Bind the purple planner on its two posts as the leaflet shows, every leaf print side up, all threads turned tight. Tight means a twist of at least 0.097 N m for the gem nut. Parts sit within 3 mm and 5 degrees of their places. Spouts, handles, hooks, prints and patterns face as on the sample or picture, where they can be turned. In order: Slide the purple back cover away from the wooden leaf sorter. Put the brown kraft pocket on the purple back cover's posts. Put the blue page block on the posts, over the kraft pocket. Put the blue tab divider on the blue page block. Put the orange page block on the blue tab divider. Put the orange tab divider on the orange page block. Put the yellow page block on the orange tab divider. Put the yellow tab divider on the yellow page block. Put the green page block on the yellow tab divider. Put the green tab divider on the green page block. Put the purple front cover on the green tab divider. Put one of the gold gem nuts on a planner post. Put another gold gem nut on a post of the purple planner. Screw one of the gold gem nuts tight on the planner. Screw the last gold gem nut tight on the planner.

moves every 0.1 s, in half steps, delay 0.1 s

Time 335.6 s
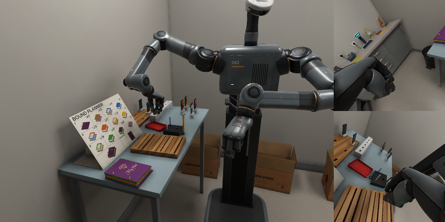C520 R476605537500600500564500577005t517536624i524557624m506559625r486543556e489514584 L550605425500600500565500576006t517466623i524444624m506443624r486458556e657566449

R500500504 L496498504
hold
hold
R500500500
hold
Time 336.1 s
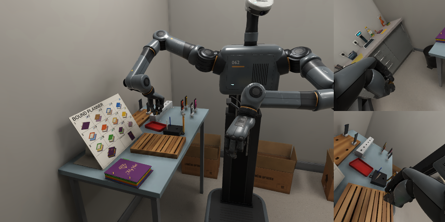C520 R476605536500600500563500577005t517536624i524557624m506559625r486543556e488513582 L551605425500600500564500577006t517466623i524444624m506443624r486458556e659566450

Rt500518493
hold
hold
B501500500
B506500499
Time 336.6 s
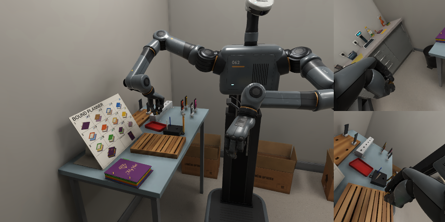C520 R476605536500600500564500577005t516536624i524557624m506559625r486543556e488513582 L551605425500600500564500577006t517466623i524444624m506443624r486458556e659566450

B515500497
B526500495
B535500494
B543500492
B550500491
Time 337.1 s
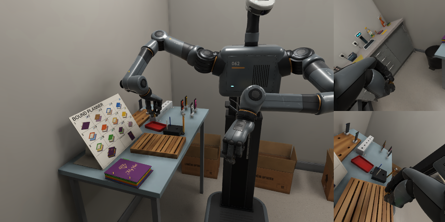C520 R473605526500600500565500576005t516536624i524557624m506559625r486543556e486513574 L546605414500600499565501576006t517466623i524444624m506443624r486458556e655566440

B557499489
B562499488
B565499489
B568499490
B569499489
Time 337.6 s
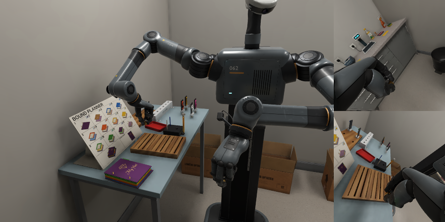C520 R462605500500600500568500574005t516536624i524557624m506559625r486543556e478513548 L531605385500600500568501573006t517466623i524444624m506443624r486458556e642566408

B569499489
B567499490
B563499490
B558499490
B552500492
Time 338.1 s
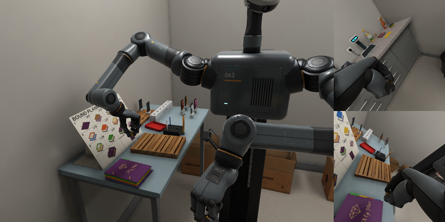C520 R450605471500600500571500571005t516536624i524557624m506559625r486543556e468513519 L514605353500600500572500570006t517466623i524444624m506443624r486458556e625566372

B545500493
B537500494
B529500494
B519500496
B509500498
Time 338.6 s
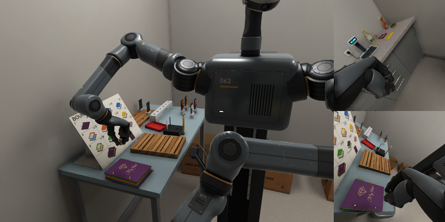C520 R442605454500600500572500569005t516536624i524557624m506559625r486543556e460513500 L503605335500600500573500568006t517466623i524444624m506443624r486458556e614566349

hold
hold
Rt502518494
hold
hold
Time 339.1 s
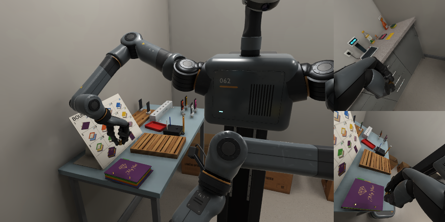C520 R442605455500600500573500569005t516536624i524557624m506559625r486543556e460513499 L503605336500600500573501568006t517466623i524444624m506443624r486458556e613566347

B500500499
B500500495
B501500489
B502500480
B502500473
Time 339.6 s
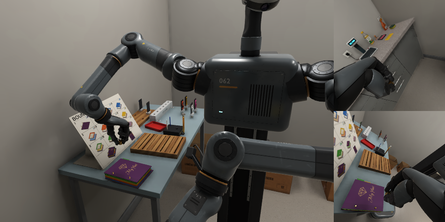C520 R442605457500600500574500567005t517536624i524557624m506559625r486543556e460513500 L500605336500600500575501567006t517466623i524444624m506443624r486458556e611566346

R498500502 L496500500 B503500466
B504500460
B504500453
L500500502 B504500448
B505500443
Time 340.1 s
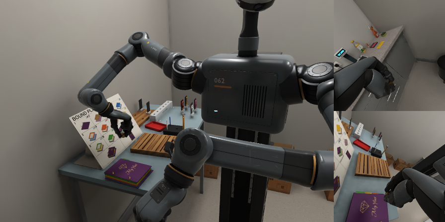C520 R442605474500600500583500556005t517536624i524557624m506559625r486543556e466513513 L482605346500600500583500555006t517466623i524444624m506443624r486458556e595566341

B506500438
B506500433
L500500502 B506500428
R502500502 B507499424
B507499421
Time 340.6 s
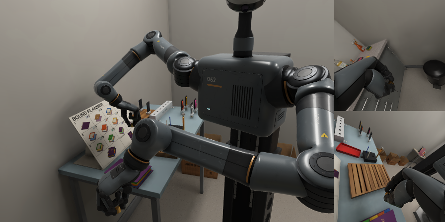C520 R448605499500600500593500537005t517536624i524557624m506559625r486543556e481513534 L459605366500600500593500536006t517466623i524444624m506443624r486458556e566566336

B507499418
B507499416
B507499416
L500498500 B507499415
B508499415
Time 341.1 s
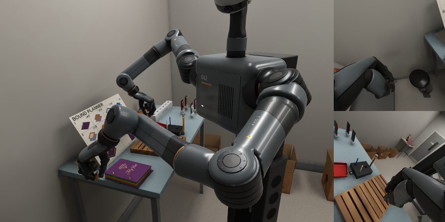C520 R465605532500600500600500507005t517536624i524557624m506559625r486543556e507513554 L435605401500600500600500506006t517466623i524444624m506443624r486458556e527566340

B508499415
L500500500 B507499416
B507499418
B507499421
B507499424
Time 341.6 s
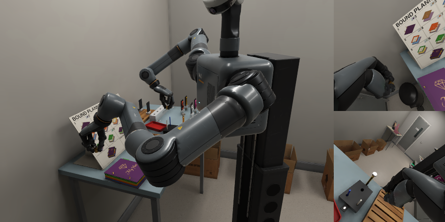C520 R495605560500600500596500472005t517536624i524557624m506559625r486543556e539513566 L422605447500600500596500471006t517466623i524444624m506443624r486458556e491566356

B506499428
B506499432
B505499437
B505499442
L500500498 B504499447
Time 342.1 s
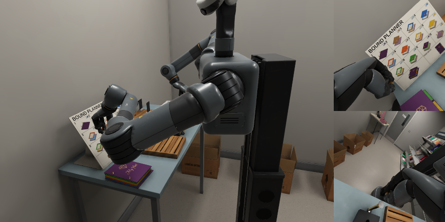C520 R522605573500600500586500448005t517536624i524557624m506559625r486543556e567513568 L423605484500600500585500448006t517466623i524444624m506443624r486458556e466566379

B504499452
B503499459
R498500498 B503499466
L500500496 B502499473
B502499479
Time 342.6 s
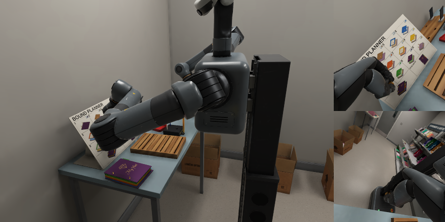C520 R541605578500600500576500435005t517536624i524557624m506559625r486543556e585513565 L428605505500600500576500435006t517466623i524444624m506443624r486458556e453566396

B501499486
R498498500 L498498498 B500499493
hold
hold
hold
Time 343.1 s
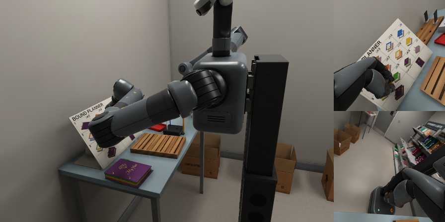C520 R544605579500600500574500433005t517536624i524557624m506559625r486543556e590513564 L430605509500600500573500432006t517466623i524444624m506443624r486458556e450566400

hold
B500500500
R500506500e500506500 L500506500e500506500
R500518500e500518500 L500518500e500518500
R500526500e500528500 L500526500e500528500
R500522500e502526498 L500524500e500526500
